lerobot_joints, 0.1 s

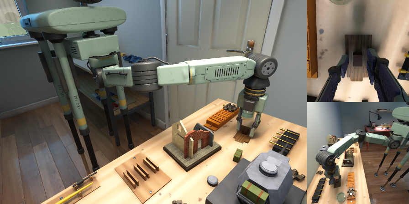R joints 14 103 -96 67 -76 90 -41, 822 215 28, 0 0 -100, 100 5 0, 36. Torso joints 591. Camera 961 -397 444, -64 61 -46, 71 70 -7
{"j1.pos": 13.8, "j2.pos": 103.2, "j3.pos": -96.2, "j4.pos": 67.1, "j5.pos": -75.5, "j6.pos": 89.6, "j7.pos": -40.6, "grip.pos": 30, "t1.pos": 590.9}

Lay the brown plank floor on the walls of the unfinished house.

{"j1.pos": 13.8, "j2.pos": 102.9, "j3.pos": -96.3, "j4.pos": 67.2, "j5.pos": -75.7, "j6.pos": 89.3, "j7.pos": -40.5, "grip.pos": 30, "t1.pos": 590.9}
